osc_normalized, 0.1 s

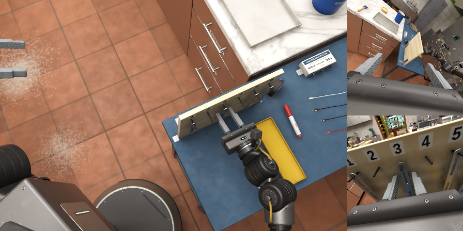R 590 22 218, 33 91 -26, 94 -34 0, 34. L 264 477 444, 77 -51 -39, -36 -84 41, 110. Base. Camera 295 -36 1122, 19 19 -96, 70 -71 0

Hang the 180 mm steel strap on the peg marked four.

[0.004, 0.005, 0.000, 0.000, 0.000, 0.000, 0.39, 0.000, 0.000, 0.000, 0.000, 0.000, 0.000, -1.00, 0.000, 0.000, 0.000]
